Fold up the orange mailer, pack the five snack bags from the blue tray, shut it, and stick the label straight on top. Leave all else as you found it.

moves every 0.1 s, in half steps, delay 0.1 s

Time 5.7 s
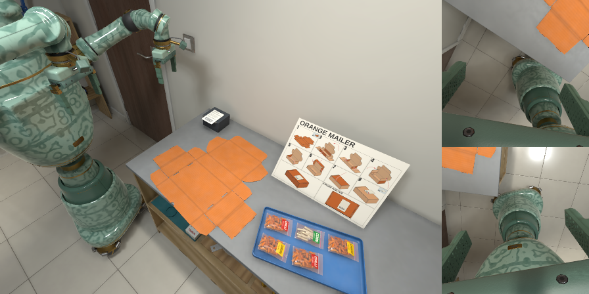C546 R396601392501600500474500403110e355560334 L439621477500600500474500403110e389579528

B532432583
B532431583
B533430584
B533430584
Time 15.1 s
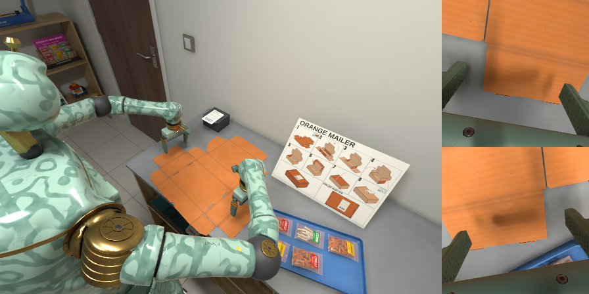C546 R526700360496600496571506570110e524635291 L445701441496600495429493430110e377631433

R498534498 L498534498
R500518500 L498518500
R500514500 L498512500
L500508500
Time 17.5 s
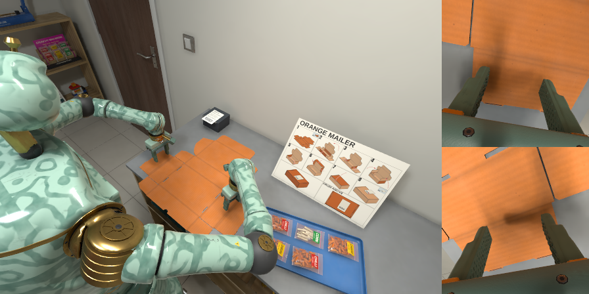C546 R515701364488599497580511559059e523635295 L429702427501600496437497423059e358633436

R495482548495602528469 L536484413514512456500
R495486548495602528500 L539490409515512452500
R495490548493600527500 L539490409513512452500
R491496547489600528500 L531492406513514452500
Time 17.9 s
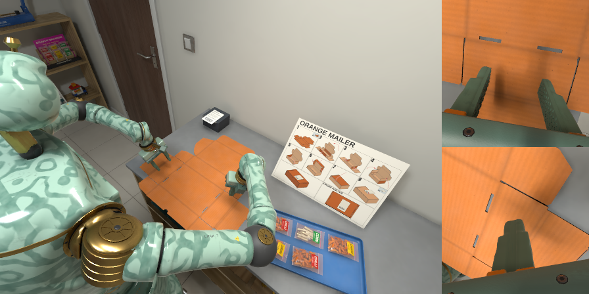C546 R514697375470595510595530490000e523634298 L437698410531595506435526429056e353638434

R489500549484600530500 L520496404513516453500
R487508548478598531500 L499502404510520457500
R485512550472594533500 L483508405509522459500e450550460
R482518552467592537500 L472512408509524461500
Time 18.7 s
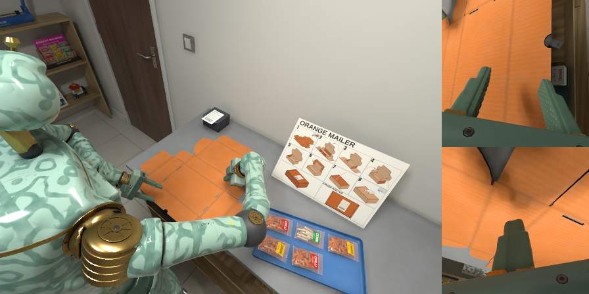C546 R508702396457585529486526404000e519637311 L436700371581559501448571452056e337660418

R485522538472572530500 L544544492501490492500
R491524525485544518500 L552540507500482498500
R499528508495516507500 L545528508500482500500
R500518500 L526500505500488500500e527518487
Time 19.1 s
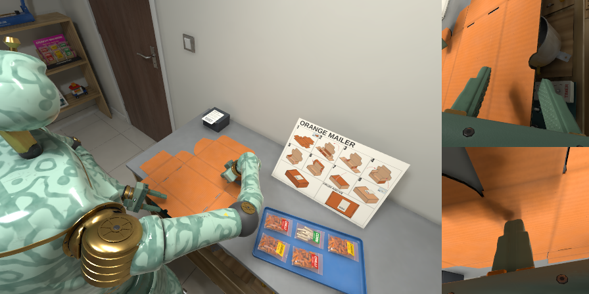C546 R505707404455582535439500421000e515639317 L443707366586551506457577452056e341669409

L511474504
L503466507
L505468507
L503480505
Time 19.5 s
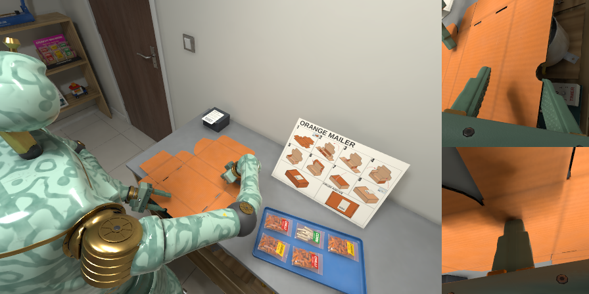C546 R505708404455582536437500422000e515640318 L447704367585551510460576450057e344671408

L504492503
hold
hold
L500500502500500500460
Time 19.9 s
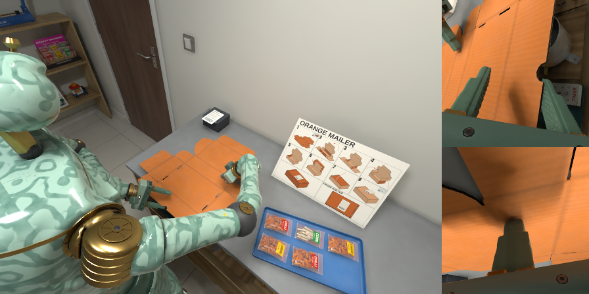C546 R506708404455582536437500422000e515640318 L447702368585552510460576450057e345671408

L500500500500500500460
L502500500500500500460
L504500503500498500479
L502500502
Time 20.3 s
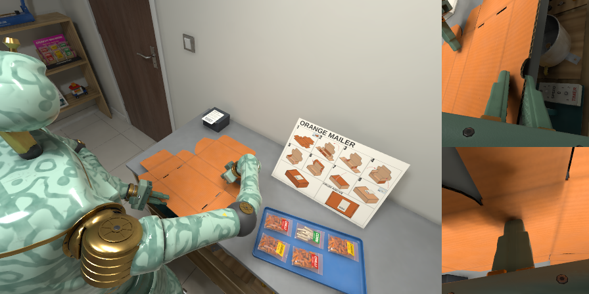C546 R506708404455582536437500422000e515640318 L447702367585551510460576450015e345671408

R498506498
hold
hold
L496502497495500505500
L500492502481500515500
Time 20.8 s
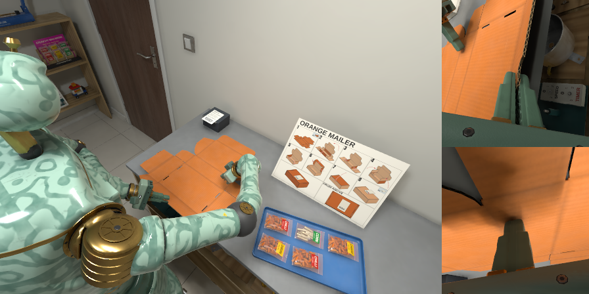C546 R505708404455582536438500422000e515640318 L448701368586550511461578450003e345671408

L505478507464500528500
L513454517450500538500e551444566
L518436522446500541500e568418584
L527422531445500543500e570398584
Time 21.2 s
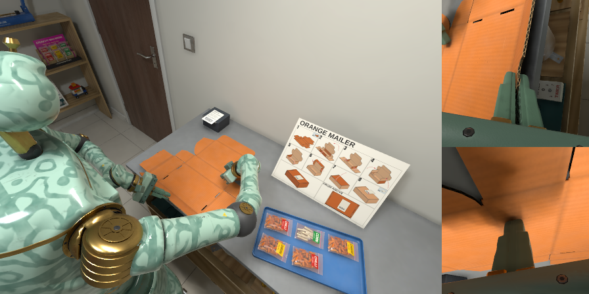C546 R505708404455582536438500422000e515640318 L449697370575566499449558436003e351665416

L533416541443500543500e564390573
L542410550443498545500e560390560
L552414562443496547500e562406538
L560420572443496545500
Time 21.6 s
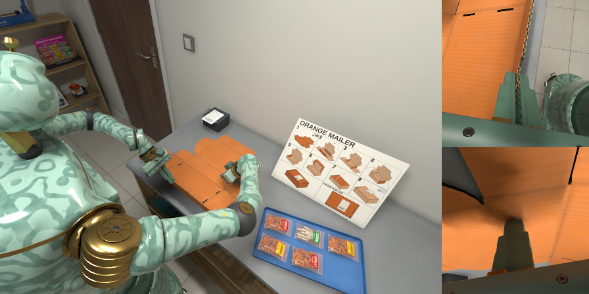C546 R505708404455582536437500422000e515640318 L455680378551580468437510423003e364643431

L565430579448496541500
L565444579452494538500
L558462570462494532500
L547478555469494525500
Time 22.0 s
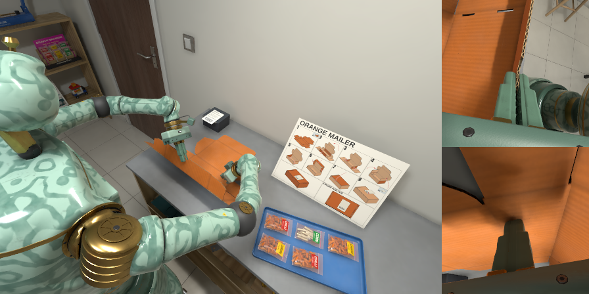C546 R505708405455582536437500422000e514640318 L467665393526573437441460430003e381630432

L525494529479496516500
L505508505486496512500e517514487
L480530474488496510500
R501504494 L462554450488496510500
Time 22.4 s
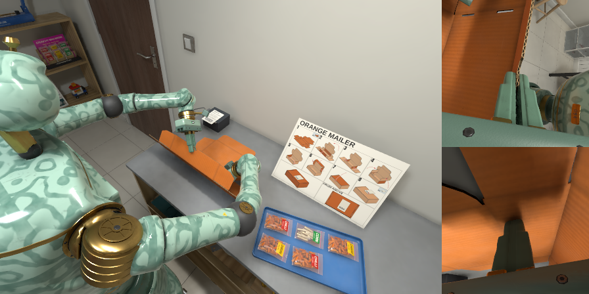C546 R505708405455582536437500422000e515640318 L472663399517565426449441437003e392628428

R508484491 L452576440488498510500
R515460484498500500500e522470482 L452596440488498510500
R527432476499506508500 L460608450488500508500
R536422468499512518500 L468612462490500508500
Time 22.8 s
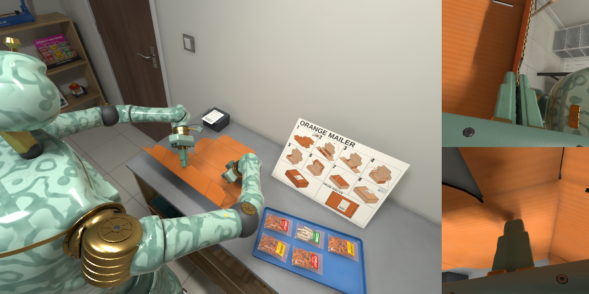C546 R507705403455582536437499422000e517638316 L464677388514559421454433442003e384640427

R546428460496522534500 L480600478493500507500
R549442454493532550500 L490582488495500505500
R549456454492538557500e506518458 L497550495500500502500
R549466456493540560500e497534461 L497522495509500494500
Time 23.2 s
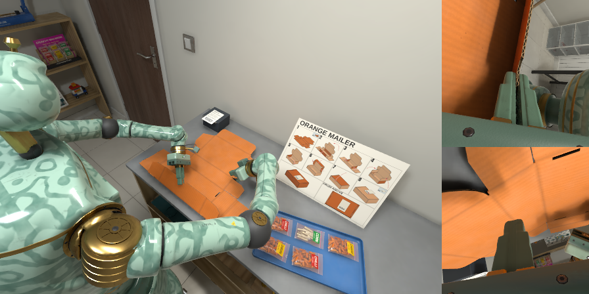C546 R516690395444572542427482434000e522633307 L459698383511555417456428446003e383651421

R542474459494536556500e492538466 L488500488533500475500
R537478464493532550500e491534472 L482488478554500459500
R532480469494528544500e491532474 L476486473566500449500e419484534
R527484474496524534500e492526476 L473492471569502447500
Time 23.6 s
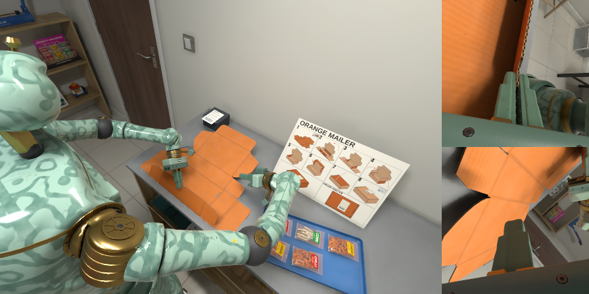C546 R525685387433550555426450456000e521640299 L458699380523569431446450432003e374652424

R520490481497518526500e493518481 L471496468569502447500
R510494490499510516500e498510489 L474502467566502449500
Re498504498 L477506469560502452500
L484504477543502465500
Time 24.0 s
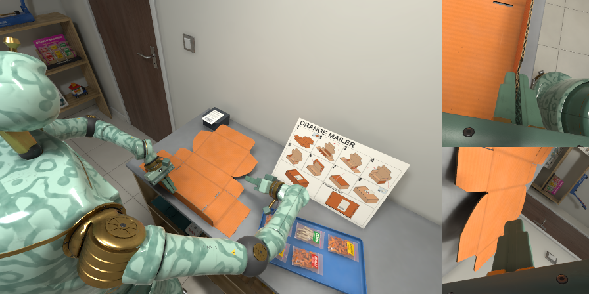C546 R529682383433538564432435467000e520644295 L453698374553580471439512422003e360654425

L490504486526502478500
L495502493512500490500
hold
hold
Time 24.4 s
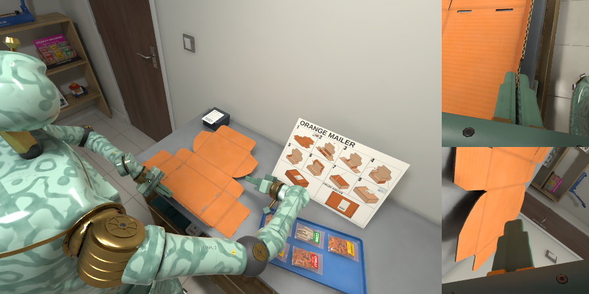C546 R529682383432537564432434467000e520644295 L450698371567573488443540429003e354661420

L500500500
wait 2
R492514511500500500540 L500502500
R484532521500500500540e483526527 L500504502500500498500
R474548534498500500540e470538539
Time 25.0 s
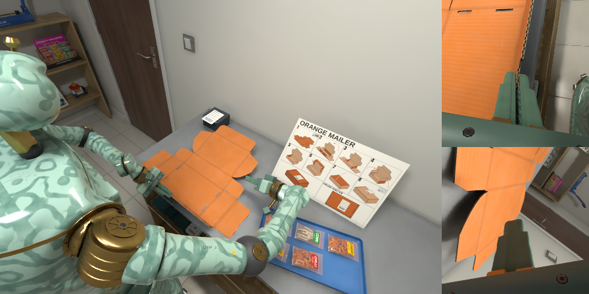C546 R529683384432537564432434467006e519644296 L450698371567573488443540428003e354661419

R469556539498502500540e470536543 L500504502
R462554540500502500540
R461544536500500500535
R460526531 L502504502500500500500
